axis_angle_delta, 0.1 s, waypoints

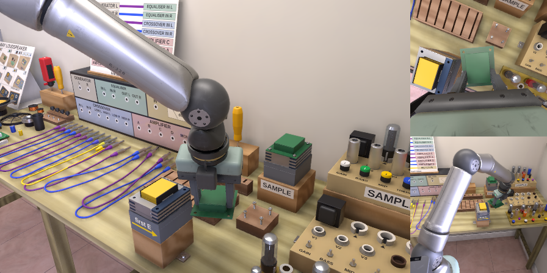R 475 -387 148, 24 12 -96, 45 -90 0, 51. Camera 22 -727 539, 72 56 -41, 61 -79 -3

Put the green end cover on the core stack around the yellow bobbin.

position: -1.8 2.4 5.0; rotation: -0.01 0.00 -1.00 5.9; gripper: 4.9
